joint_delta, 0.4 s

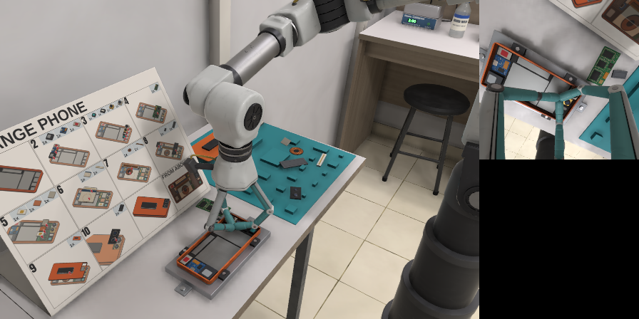R joints 72 4 -103 83 -108 75 -3, 391 147 4, 1 0 -100, -4 -100 0, 0, tips 0 -5 168, 5 3 168, -5 3 167. Torso joints 437. Base. Camera 50 680 626, 43 -70 -56, -84 -54 3

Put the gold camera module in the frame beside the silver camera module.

R500509498508498497501500t500503498i496497498m503498498 B500500500
